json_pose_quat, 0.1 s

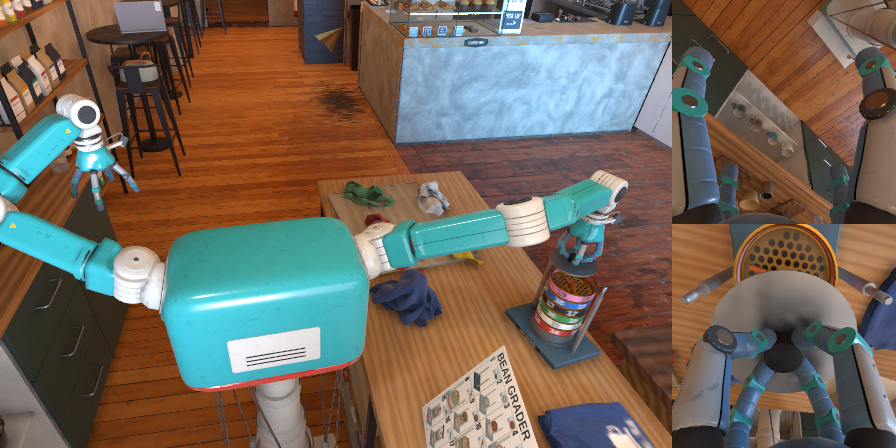R 3 -811 319, 0 1 -100, -78 63 0, 22, tips 0 -17 121, 17 0 121, 0 18 122, -19 0 121. L 333 374 462, 0 0 -100, 0 -100 0, 126, tips 0 73 123, 73 0 123, 0 -73 123, -73 0 123. Base. Camera -738 20 1073, 79 -19 -59, -22 -98 2
{"right": {"position": [0.003, -0.811, 0.319], "rotation": [0.001, -0.432, 0.902, 0.002], "gripper": 0.022, "thumb": [0.000, -0.017, 0.121], "index": [0.017, 0.000, 0.121], "middle": [0.000, 0.018, 0.122], "ring": [-0.019, 0.000, 0.121]}, "left": {"position": [0.333, 0.374, 0.462], "rotation": [0.001, 1.000, 0.001, 0.001], "gripper": 0.126, "thumb": [0.000, 0.073, 0.123], "index": [0.073, 0.000, 0.123], "middle": [0.000, -0.073, 0.123], "ring": [-0.073, 0.000, 0.123]}, "base": [0.000, 0.000, 0.000]}

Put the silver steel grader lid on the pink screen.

{"right": {"position": [0.003, -0.814, 0.316], "rotation": [0.001, -0.431, 0.902, 0.002], "gripper": 0.008, "thumb": [0.000, 0.010, 0.101], "index": [-0.018, 0.001, 0.093], "middle": [-0.001, -0.021, 0.088], "ring": [0.019, 0.001, 0.090]}}
